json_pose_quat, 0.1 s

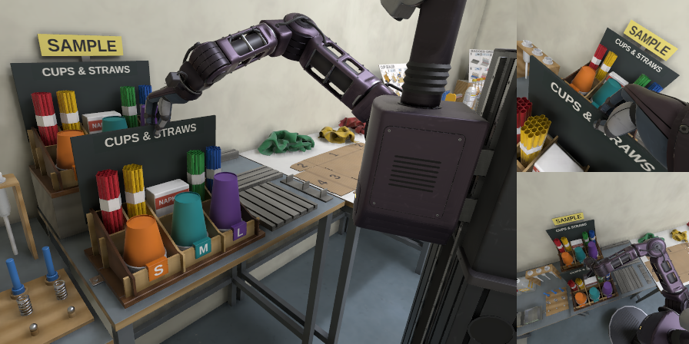R 572 17 241, 21 17 -96, 95 -28 16, 0, tips 12 32 104, 19 45 105, 4 43 106, -11 40 103, -23 39 91. Base. Camera 127 613 452, 29 -87 -39, -94 -33 5
{"arm": {"position": [0.572, 0.017, 0.241], "rotation": [0.002, -0.789, -0.600, -0.135], "gripper": 0.000, "thumb": [0.012, 0.032, 0.104], "index": [0.019, 0.045, 0.105], "middle": [0.004, 0.043, 0.106], "ring": [-0.011, 0.040, 0.103], "little": [-0.023, 0.039, 0.091]}, "base": [0.000, 0.000, 0.000]}

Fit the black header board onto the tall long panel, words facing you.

{"arm": {"position": [0.573, 0.016, 0.238], "rotation": [0.004, -0.789, -0.600, -0.134], "thumb": [0.013, 0.061, 0.089], "index": [0.016, 0.028, 0.097], "middle": [0.004, 0.036, 0.102], "ring": [-0.009, 0.033, 0.099]}}
